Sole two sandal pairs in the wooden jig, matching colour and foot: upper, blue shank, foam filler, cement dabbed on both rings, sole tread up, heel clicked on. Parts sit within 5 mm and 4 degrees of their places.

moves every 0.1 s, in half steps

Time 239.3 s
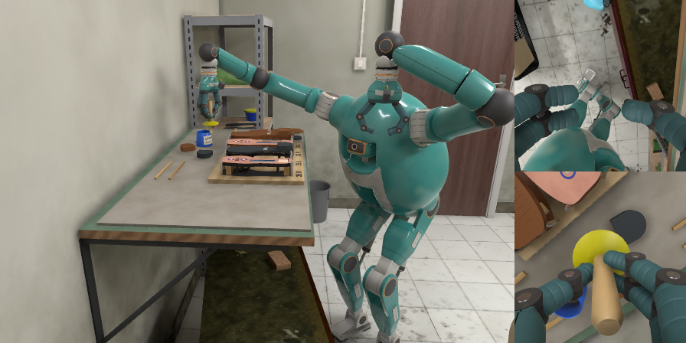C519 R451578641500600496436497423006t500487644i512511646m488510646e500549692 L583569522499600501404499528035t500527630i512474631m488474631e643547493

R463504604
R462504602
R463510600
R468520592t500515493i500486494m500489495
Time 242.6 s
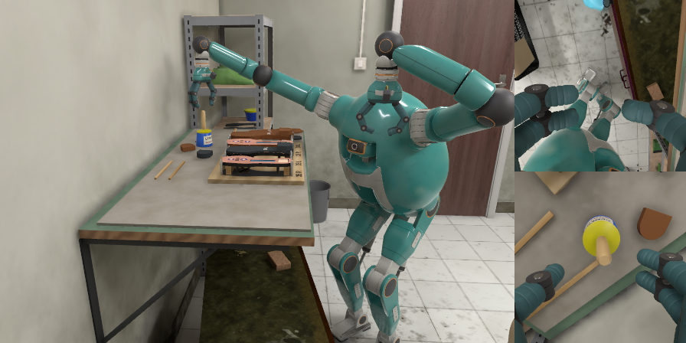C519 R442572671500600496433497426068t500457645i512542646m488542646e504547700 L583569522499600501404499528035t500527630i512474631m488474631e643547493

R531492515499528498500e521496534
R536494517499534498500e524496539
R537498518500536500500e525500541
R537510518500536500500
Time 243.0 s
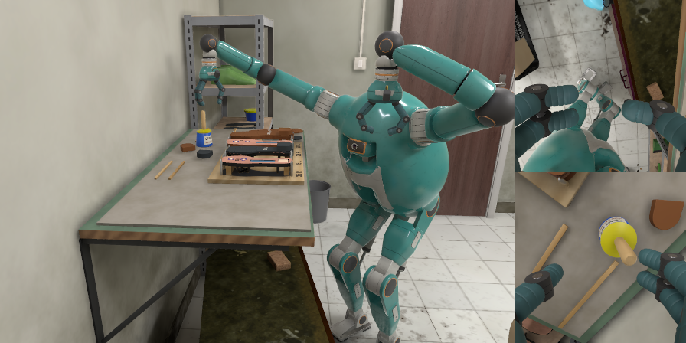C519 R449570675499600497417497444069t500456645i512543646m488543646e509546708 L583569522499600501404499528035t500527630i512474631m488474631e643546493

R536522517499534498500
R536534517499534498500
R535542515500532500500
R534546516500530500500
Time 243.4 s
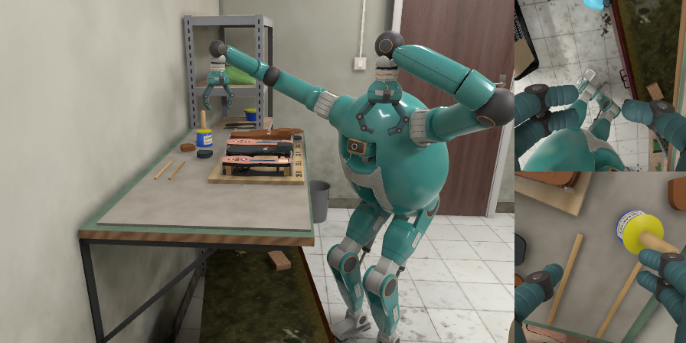C519 R457577679498600497406497467069t500456645i512543646m488543646e515550718 L583569522499600501404499528035t500527630i512474631m488474631e643547493

R531546515500528500500
R522534511499522498500
R513520507499514498500
R505510502
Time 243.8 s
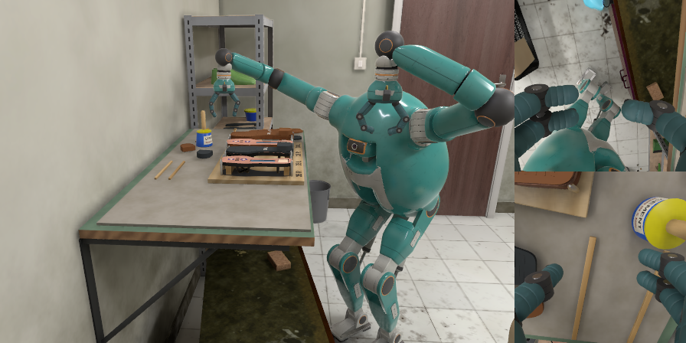C519 R462585681498600497401497483069t500456645i512543646m488543646e520553724 L583569522499600501404499528035t500527630i512474631m488474631e643547493

R503504501500502500500
hold
hold
B500501499
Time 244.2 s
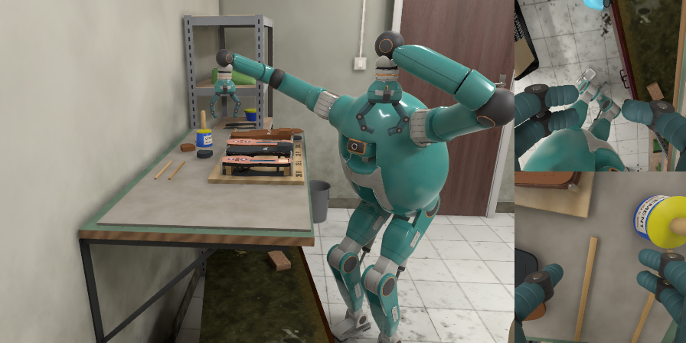C519 R462585681498600497401497484069t500456645i512543646m488543646e521553725 L583569522499600501404499528035t500527630i512474631m488474631e643547493

B496505489
B491513472
B486521455
B483526446
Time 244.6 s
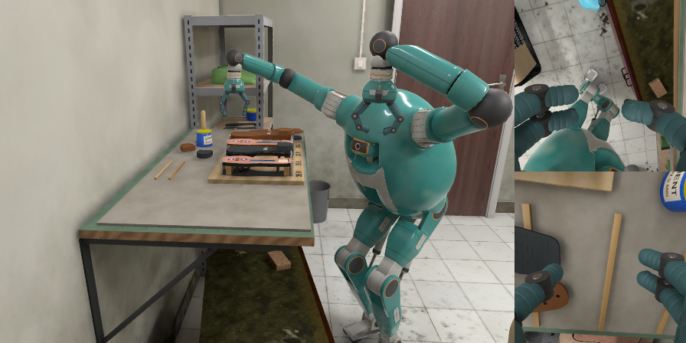C519 R475585694498600497400497494069t500456645i512543646m488543646e534553730 L579569524499600501407499537035t500527630i512474631m488474631e638547489

B482525446
B486520456
B492512474
hold
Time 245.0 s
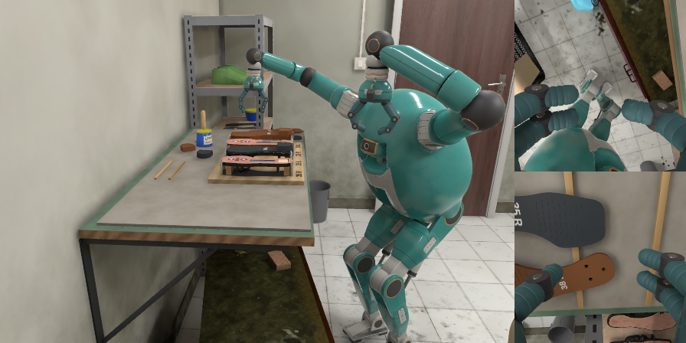C519 R493585706497600498400497505069t500456645i512543646m488543646e558553736 L577569525499600501412499547035t500527630i512474631m488474631e629547484

hold
hold
hold
hold
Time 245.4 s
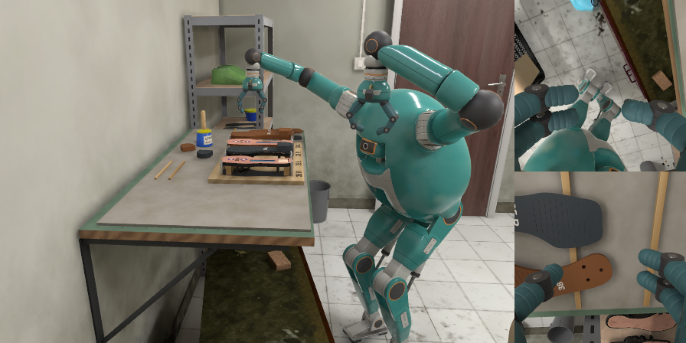C519 R491585706497600498400497505069t500456645i512543646m488543646e557553736 L576569525499600501412499547035t500527630i512474631m488474631e629547484

hold
hold
R504504503500506500500
R508508507500514500500
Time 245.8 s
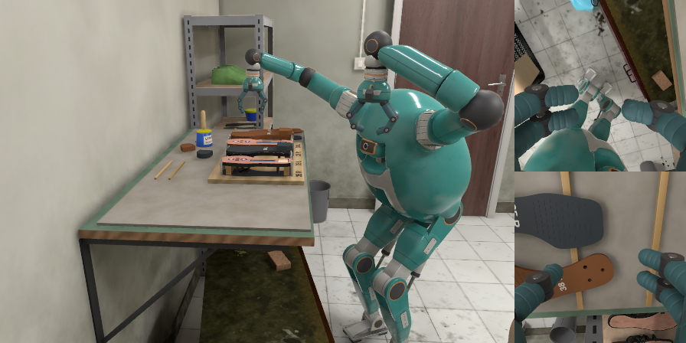C519 R492586706497600498400497508069t500456645i512543646m488543646e558553736 L576569525499600501412499547035t500527630i512474631m488474631e629547484

R516514512499526498500
R523520517499536498500
R531526524499548498500
R536530528501556497500
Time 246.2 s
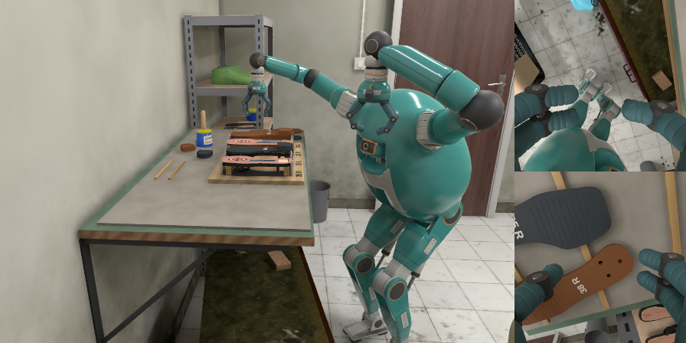C519 R497591710498600498407499537069t500456645i512543646m488543646e563555740 L576569525499600501412499547035t500527630i512474631m488474631e629547484

R537532530501560497500
R536534528501560497500
R539534529501560497500e545516519
R539534529500560500500
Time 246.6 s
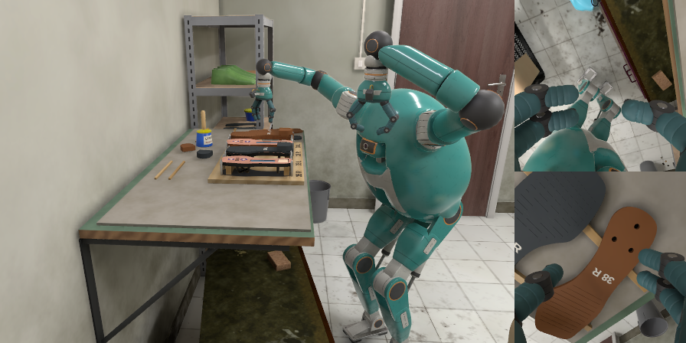C519 R506598717499600500433499574069t500456645i512543646m488543646e573557744 L576569525499600501412499547035t500527630i512474631m488474631e629546484

R536532528500560500500
R536532528501558497500
R532528526501552497500
R528524521502544499500
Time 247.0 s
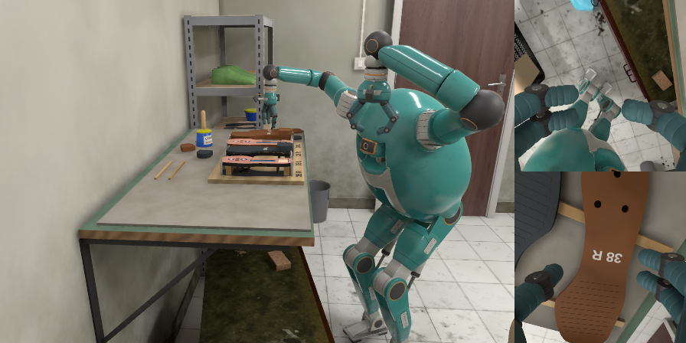C519 R513604723500600501469499595069t500456645i512543646m488543646e582559746 L576569525499600501412499547035t500527630i512474631m488474631e629546484

R518518513500530500500e523506504
R511512508500518500500e511512503
Re505506502
hold
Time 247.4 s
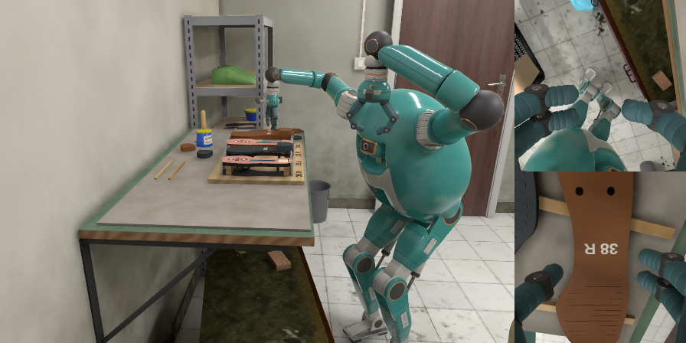C519 R515607724500600501480499598069t500456645i512543646m488543646e586560747 L576569525499600501412499547035t500527630i512474631m488474631e629547484

hold
R500500500
R500502500
R500512500
R500522500
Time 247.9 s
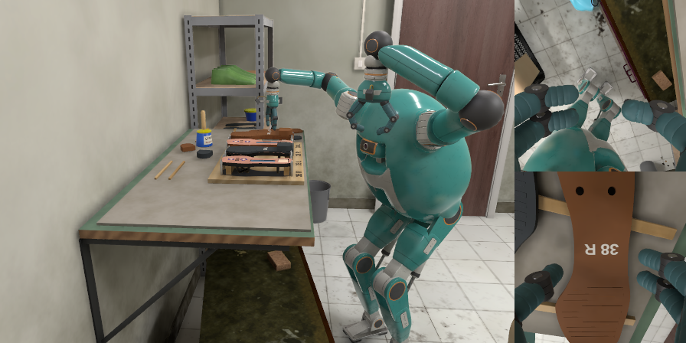C519 R515608724500600501480499598069t500456645i512543646m488543646e586560747 L576569525499600501412499547035t500527630i512474631m488474631e629547484

R500526500502500499500
R498524501
R500514500
hold
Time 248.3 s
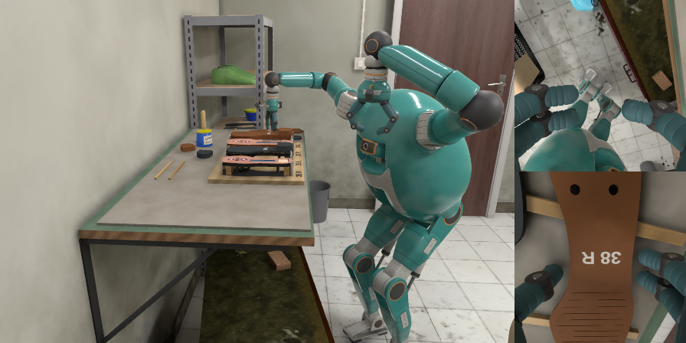C519 R515612724500600502480498598069t500456645i512543646m488543646e586560747 L576569525499600501412499547035t500527630i512474631m488474631e629547484

R500500500
hold
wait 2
R501502502t500505500i500495500m500495500
R499502503498500501500
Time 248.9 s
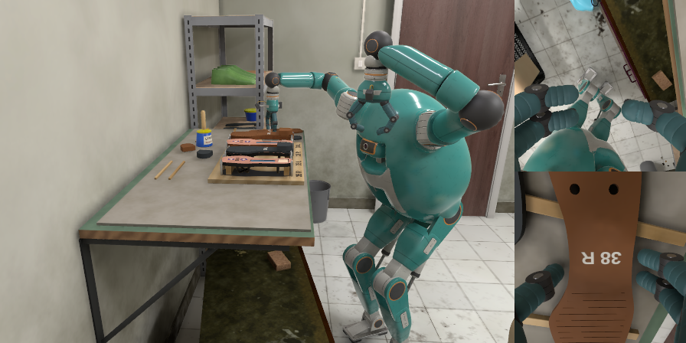C519 R515613724500600501480499598065t500458645i512541646m488541646e586560747 L576569525499600501412499547035t500527630i512474631m488474631e629547484

Rt500505500i500495500m500495500
R500500500t500505500i500495500m500495500
Rt500505500i500495500m500495500
Rt500501500i500499500m500499500
Rt500510498i500493499m500493499
Rt500521495i500485497m500485497
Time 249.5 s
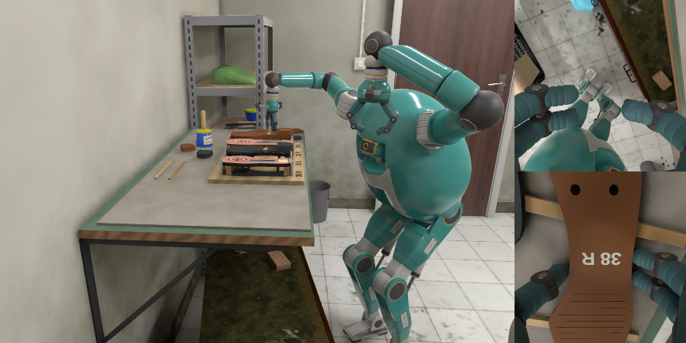C519 R515613724500600501480499598057t500462645i512537646m488537646e587560747 L576569525499600501412499547035t500527630i512474631m488474631e629547484

Rt500528492i500479496m500479496
R500498500m500479496
R499484498t500527492i500477495m500477495
R499470494500496500500
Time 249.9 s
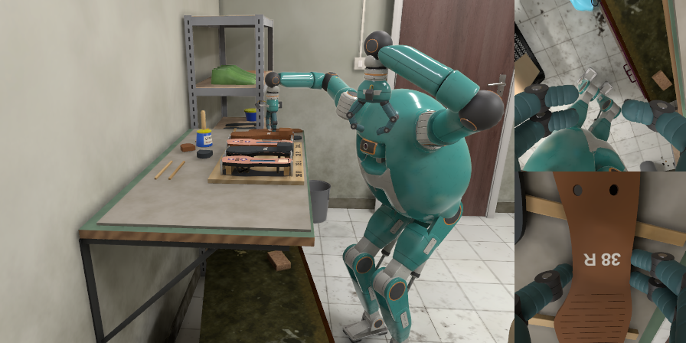C519 R515611724500600501480499598050t500467645i512533646m488533646e586560747 L576569525499600501412499547035t500527630i512474631m488474631e629547484

R498460476500480500500
R495456457500464500500e473500496
R492460443500454500500e463502495
R492468436500448500500
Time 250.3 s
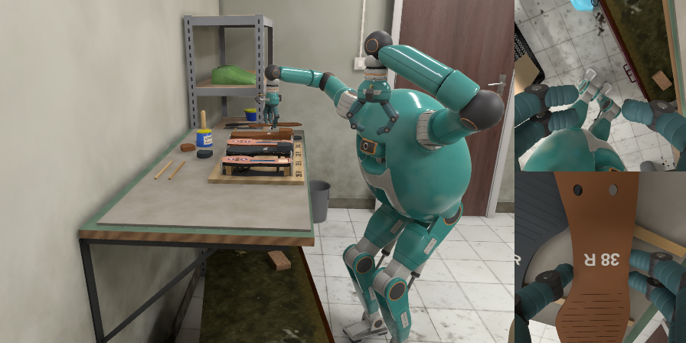C519 R514603716499600501458499591048t500467645i512532646m488532646e582559746 L576569525499600501412499547035t500527630i512474631m488474631e629546484

R493472433499446498500
R492472436499446498500
R492472436500446500500
R492472436500446500500
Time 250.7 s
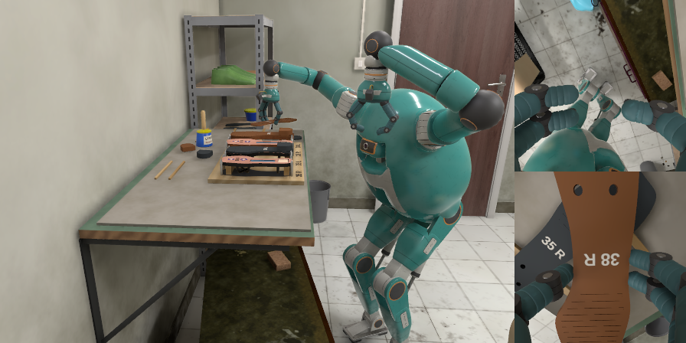C519 R512597702499600501425499566048t500467645i512532646m488532646e572557744 L576569525499600501412499547035t500527630i512474631m488474631e629546484

R491472434500446500500
R491474434500446500500
R491476434500446500500
R491478434500446500500
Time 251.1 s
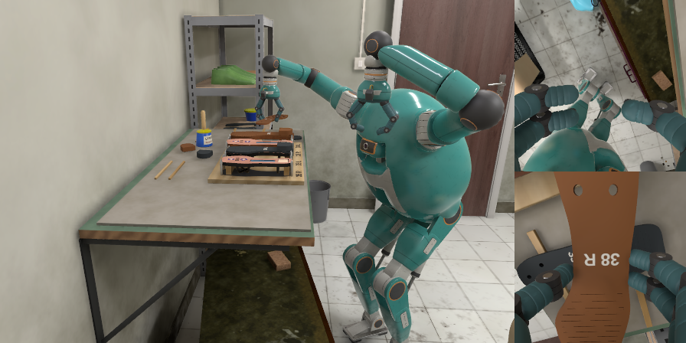C519 R511591687499600501405499530048t500467645i512532646m488532646e562554739 L576569525499600501412499547035t500527630i512474631m488474631e629546484

R491480434500446500500
R493482433499446498500
R491486434500446500500
R491490434500444500500
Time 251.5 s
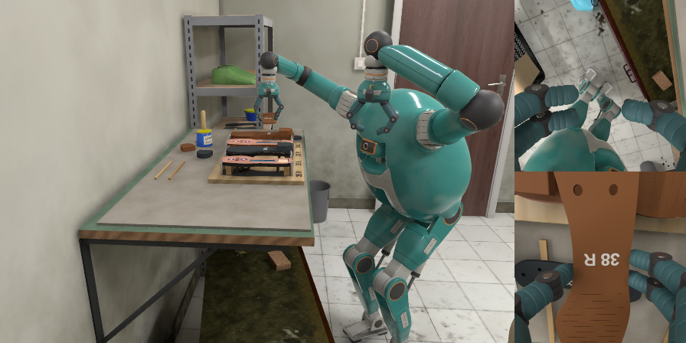C519 R509587673499600500401499489048t500467645i512532646m488532646e551551731 L576569525499600501412499547035t500527630i512474631m488474631e629546484

R493496433500444500500
R493498433498444501500e462482459
R491498434498446501500
R491498434501446502500
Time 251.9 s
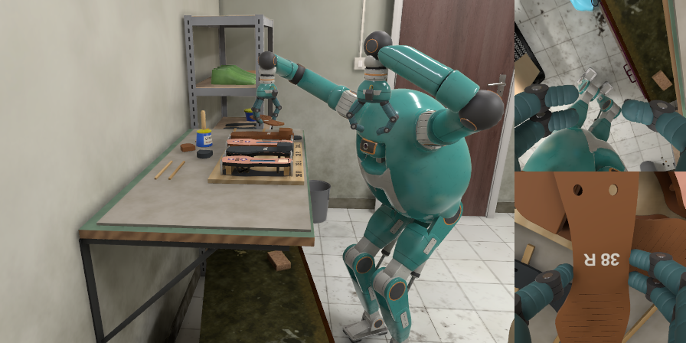C519 R507587658499600499414499449048t500467645i512532646m488532646e542547723 L576569525499600501412499547035t500527630i512474631m488474631e629547484

R493502433501444502500
R490502432500444500500
R490506432500444500500
R493508433501446502500
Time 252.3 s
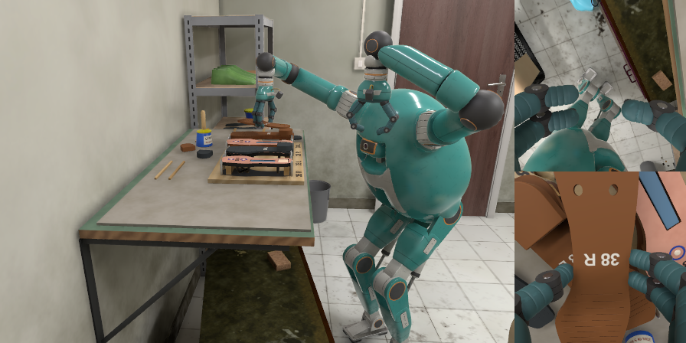C519 R506587643499600500443499418048t500467645i512532646m488532646e533546712 L576569525499600501412499547035t500527630i512474631m488474631e629547484

R493510433501446502500e470494448
R491510434500444500500e472496449
R492510436498446501500e474500448
R494514442499452503500e476504452
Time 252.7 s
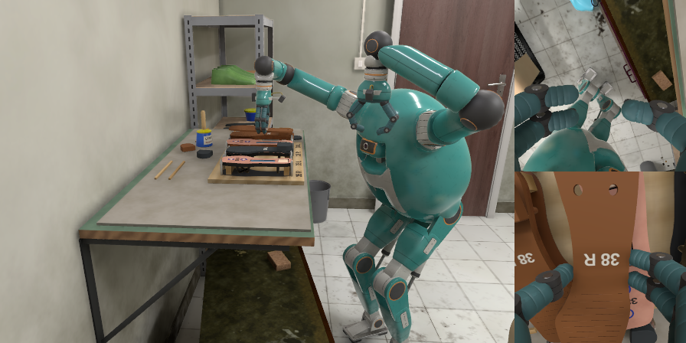C519 R504590629499600499480499402048t500467645i512532646m488532646e527545700 L576569525499600501412499547035t500527630i512474631m488474631e629547484

R494518460501466502500e483508468
R497522479500482500500e490506482
R499518494
hold
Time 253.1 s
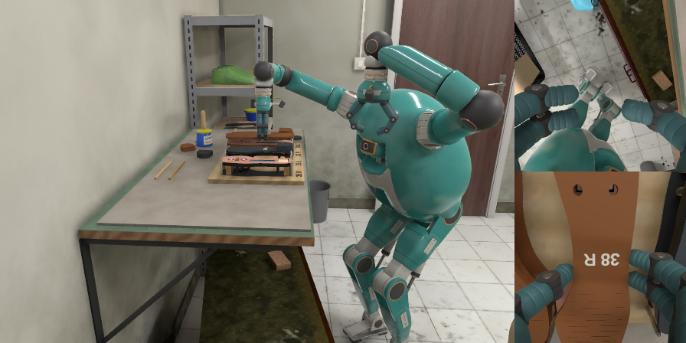C519 R503594623499600499497499400048t500467645i512532646m488532646e524547695 L576569525499600501412499547035t500527630i512474631m488474631e629547484

hold
hold
R504504500499498503500
R509510500497498504500
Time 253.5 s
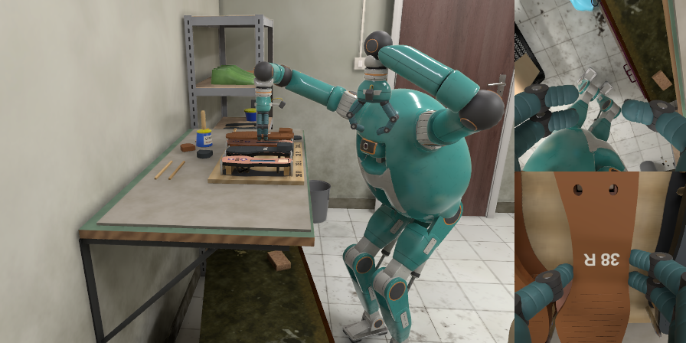C519 R504595623498600499498499400048t500467645i512532646m488532646e524547696 L576569525499600501412499547035t500527630i512474631m488474631e629547484

R507514501
R503516501
R500516500
R498514501
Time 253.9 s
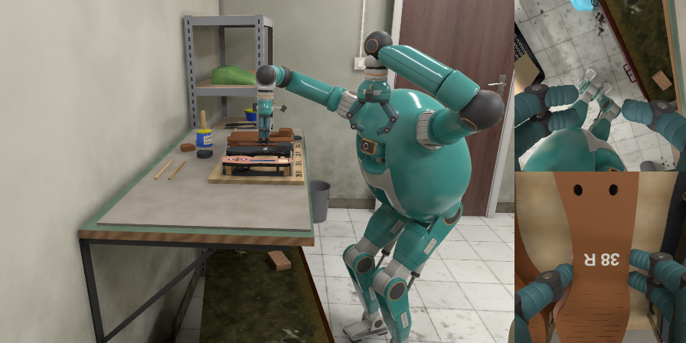C519 R504598623497600498498498400048t500467645i512532646m488532646e524548697 L576569525499600501412499547035t500527630i512474631m488474631e629547484

hold
R500500500
hold
hold
Rt500513497i500490498m500490498
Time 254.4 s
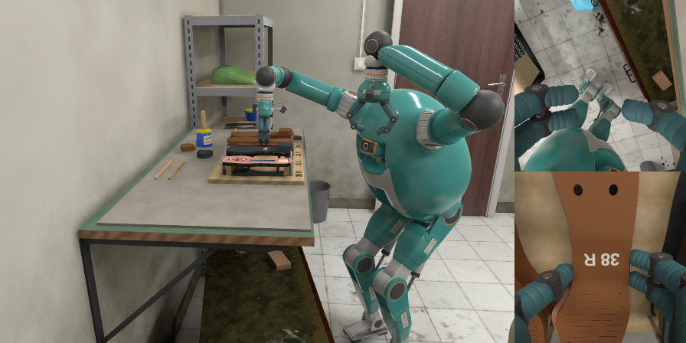C519 R504599623497600498498498400048t500467645i512532646m488532646e524548697 L576569525499600501412499547035t500527630i512474631m488474631e629547484

Rt500501500i500499500m500499500
Rt500499500i500501500m500501500
R500498500t500498500i500503500m500503500
R500488500t500497500i500503500m500503500
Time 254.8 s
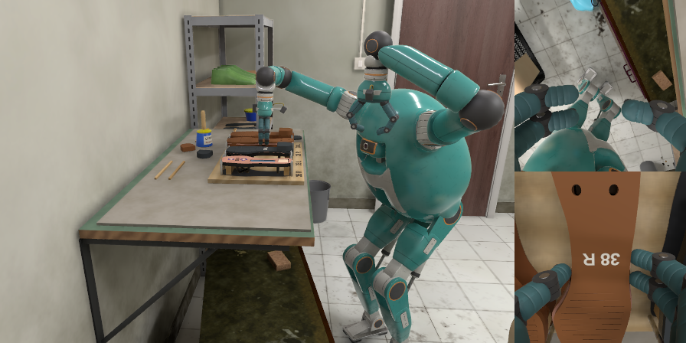C519 R504598623497600498498498400055t500464645i512535646m488535646e524548697 L576569525499600501412499547035t500527630i512474631m488474631e629547484

R502476504t500493500i500507500m500508500
R505462522t500493500i500507500
R511458546500502500500i500505500m500505500
R521468575t500498500
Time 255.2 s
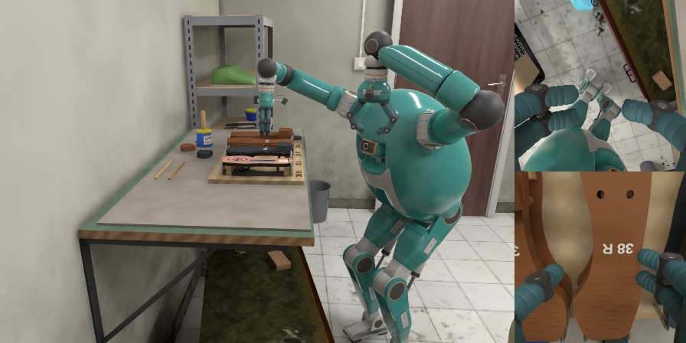C519 R506591630497600498497498400068t500457645i512542646m488542646e527546701 L576569525499600501412499547035t500527630i512474631m488474631e629547484

R526484598499502498500
R528492606501502497500
R528492606501502497500
R527492604501502497500
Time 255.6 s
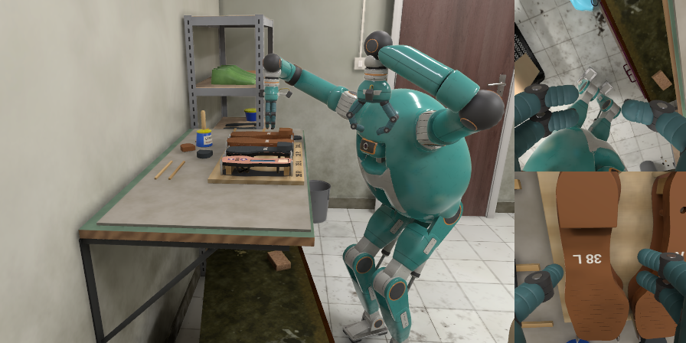C519 R512588653498600497496497400068t500457645i512542646m488542646e539548720 L576569525499600501412499547035t500527630i512474631m488474631e629547484

R525494605501504497500
R526510602
R526528598502502499500
R525548591504502498500
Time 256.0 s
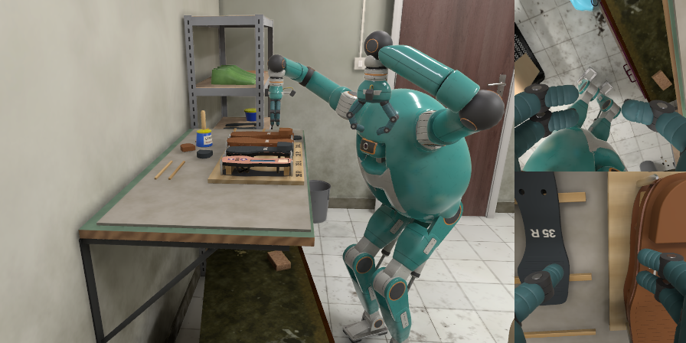C519 R518592675498600498494498400068t500457645i512542646m488542646e556552735 L576569525499600501412499547035t500527630i512474631m488474631e629547484

R520560583e579522546
R519562572501502497500e572522536
R516556562
R510542544
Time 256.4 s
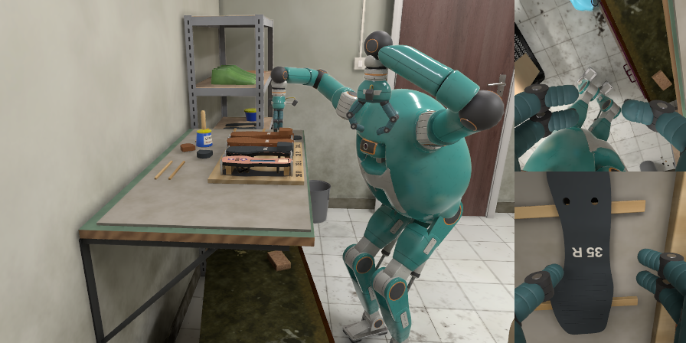C519 R521605690500600498492498400068t500457645i512542646m488542646e573556743 L576569525499600501412499547035t500527630i512474631m488474631e629547484

R507526526
hold
R501502502
hold
R500500500
R500502500t500501500i500499500m500499500
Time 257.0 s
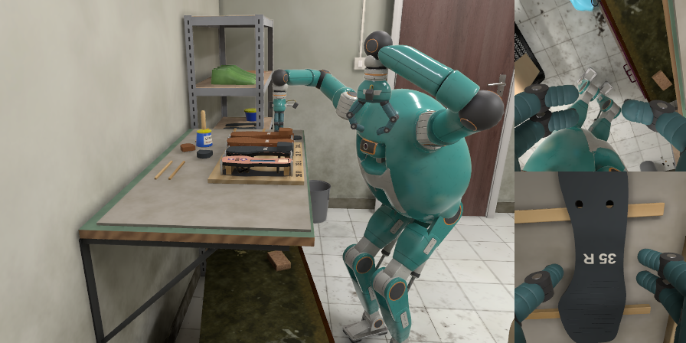C519 R522607692500600499493499400068t500457645i512542646m488542646e576556744 L576569525499600501412499547035t500527630i512474631m488474631e629547484

R498512501t500505500i500497500m500497500
R496522502t500501500i500499500m500499500
R498526501m500499500
R500524500500502500500
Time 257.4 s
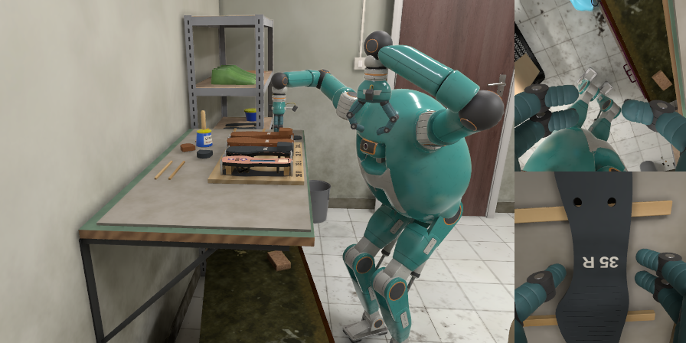C519 R521611692500600499492499400065t500459645i512541646m488541646e577556744 L576569525499600501412499547035t500527630i512474631m488474631e629547484

R500514500
R500504500500500500500
hold
hold
R498500501t500505500i500495500m500495500
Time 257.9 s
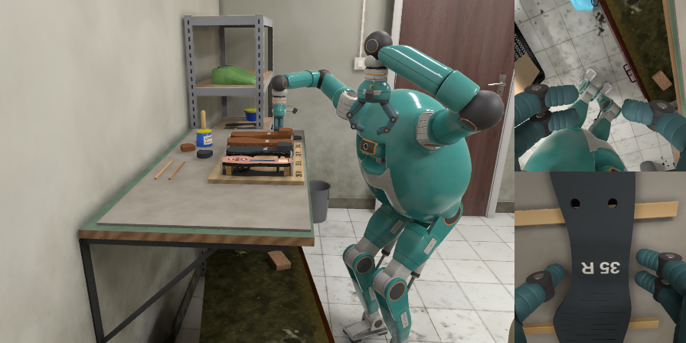C519 R522613692500600499492499400065t500458645i512541646m488540647e577556744 L576569525499600501412499547035t500527630i512474631m488474631e629547484

R497502499
Rt500505500i500495500m500495500
Rt500505500i500495500m500495500
Rt500505500i500495500m500495500
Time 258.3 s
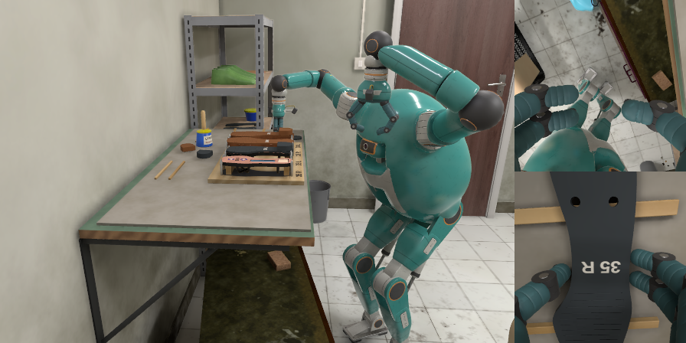C519 R521613692500600499492499400054t500464645i512535646m488535647e576556744 L576569525499600501412499547035t500527630i512474631m488474631e629547484

Rt500501500i500495500m500495500
Rt500504500i500497500m500497500
Rt500515497i500490498m500489498
Rt500526493i500483496m500482496
R500498500t500528491i500480495m500480494
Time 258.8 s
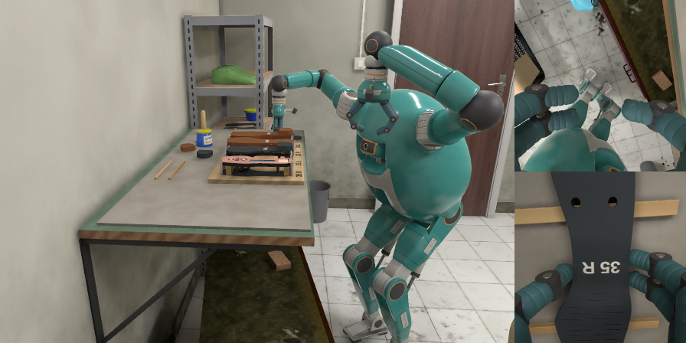C519 R521613692500600499492499400048t500468645i512532646m488532647e576556744 L576569525499600501412499547035t500527630i512474631m488474631e629547484

R500488500t500528491i500478495m500477494
R500472496m500477494
R498452480500498500500t500525492
R493434463
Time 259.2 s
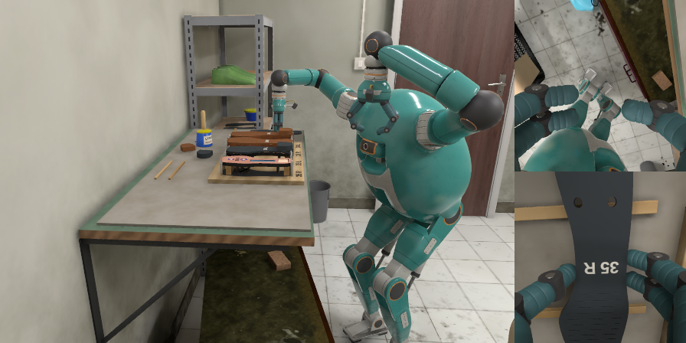C519 R521605689500600499493499400043t500470644i512529646m488530646e575556744 L576569525499600501412499547035t500527630i512474631m488474631e629547484

R490426444
R489424429
R486428419
R484438413
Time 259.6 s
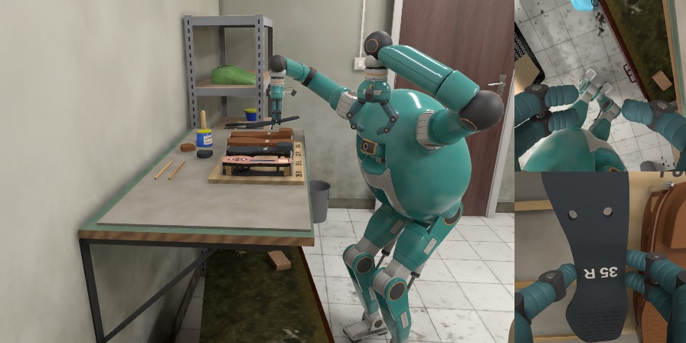C519 R518589674500600499493499400042t500470644i512528646m488530646e559552737 L576569525499600501412499547035t500527630i512474631m488474631e629547484

R484462404501498502500
R484486395e422474431
R482498391
R483498393
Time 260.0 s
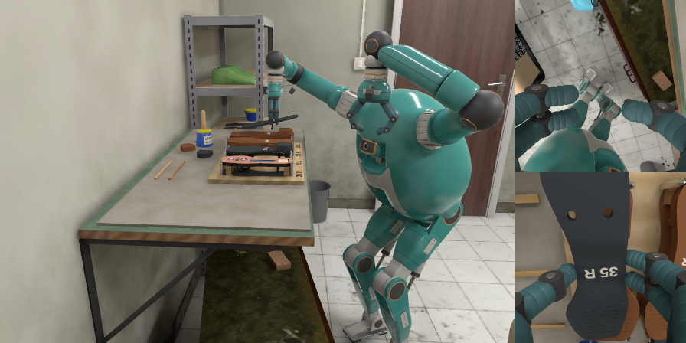C519 R515586651499600499494499400042t500470644i512528646m488530646e541547722 L576569525499600501412499547035t500527630i512474631m488474631e629547484

R483502393
R483502393498498501500
R482502391
R482500391e456490403
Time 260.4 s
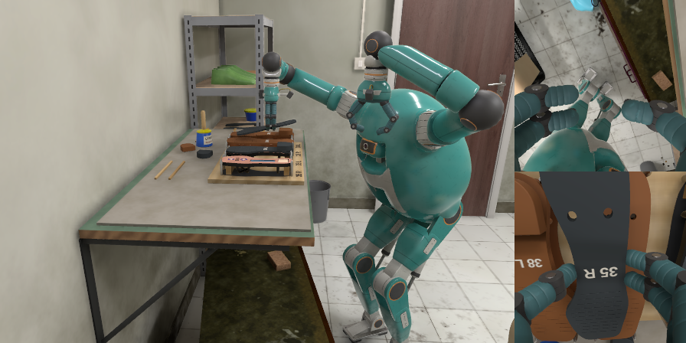C519 R511586627500600499495499400042t500470644i512528646m488530646e528545702 L576569525499600501412499547035t500527630i512474631m488474631e629547484

R482500391e466486400
R483500393499498503500
R483500393
R483500393
